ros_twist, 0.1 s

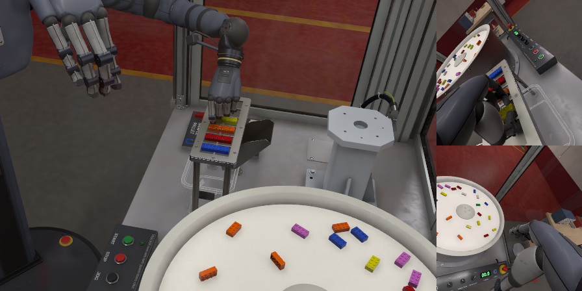R 611 -11 1380, 0 0 -100, 100 0 0, 96, tips 15 -12 123, 21 106 124, 4 106 125, -13 107 122, -28 104 102. L 404 437 971, 4 -6 -100, -60 80 -7, 4, tips 18 -33 107, 18 -59 108, 6 -45 63, -10 -42 56, -22 -42 51. Base. Camera 1146 -297 1721, -55 56 -62, 68 73 6

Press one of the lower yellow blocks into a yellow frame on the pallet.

right_twist: {linear: {x: 0.000, y: 0.000, z: 0.000}, angular: {x: 0.00, y: 0.00, z: 0.00}}
right_gripper: {position: 0.096}
right_thumb: {thumb_x: 0.000, thumb_y: 0.000, thumb_z: 0.000}
right_index: {index_x: 0.000, index_y: 0.000, index_z: 0.000}
right_middle: {middle_x: 0.000, middle_y: 0.000, middle_z: 0.000}
right_ring: {ring_x: 0.000, ring_y: 0.000, ring_z: 0.000}
right_little: {little_x: 0.000, little_y: 0.000, little_z: 0.000}
left_twist: {linear: {x: 0.000, y: 0.000, z: 0.000}, angular: {x: 0.05, y: 0.05, z: 0.00}}
left_gripper: {position: 0.000}
left_thumb: {thumb_x: -0.010, thumb_y: 0.050, thumb_z: 0.031}
left_index: {index_x: -0.010, index_y: -0.040, index_z: 0.030}
left_middle: {middle_x: 0.000, middle_y: -0.010, middle_z: -0.019}
left_ring: {ring_x: 0.000, ring_y: 0.000, ring_z: 0.000}
left_little: {little_x: -0.004, little_y: -0.010, little_z: -0.009}
cmd_vel: {linear: {x: 0.000, y: 0.000}, angular: {z: 0.00}}
